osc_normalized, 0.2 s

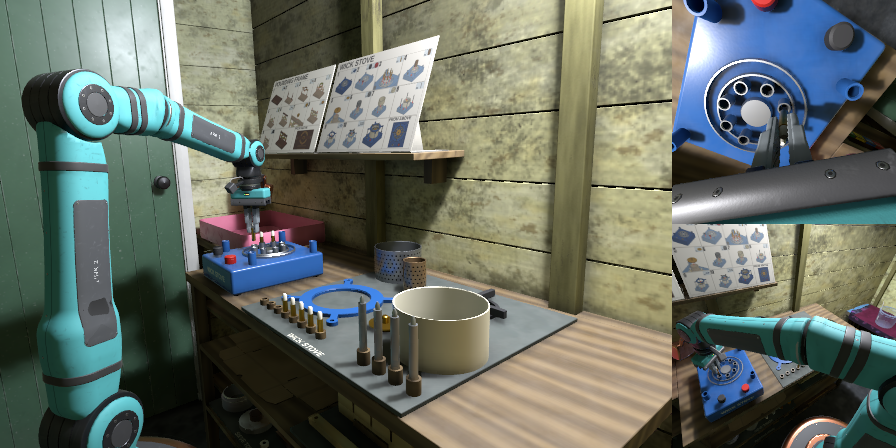R 558 322 147, 0 0 -100, -64 77 0, 11. Camera 25 -885 391, 56 81 -18, 82 -58 -4

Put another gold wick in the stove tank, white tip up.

[0.000, 0.002, -0.047, 0.000, 0.000, 0.000, 0.86]
